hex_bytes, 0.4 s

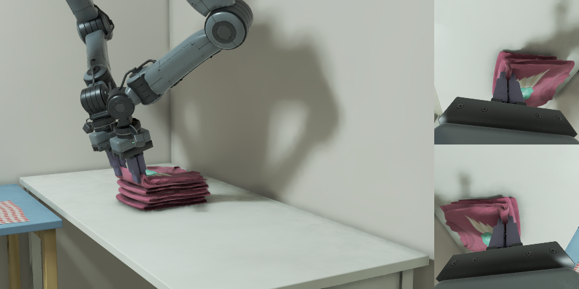R -205 347 1749, 17 96 24, -80 28 -54, 8. L -267 347 1840, 29 96 6, 80 -28 53, 7. Base. Camera 437, 0 15 99, 100 0 0

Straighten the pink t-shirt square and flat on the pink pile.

80181A82F800800800EAA8047EA831800800800F28800800800
